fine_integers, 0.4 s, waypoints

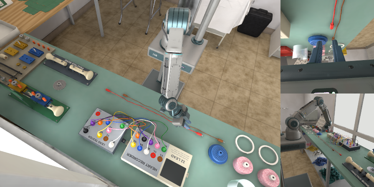R 539 324 124, -11 66 -74, -99 -16 1, 22. Base. Camera 951 207 958, -46 -21 -86, -49 87 5
53931,32369,12430,-19551,16662,7569,2188,0,0,0

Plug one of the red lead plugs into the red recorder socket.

50711,35481,4215,-16669,15893,9130,2188,-3,1,1
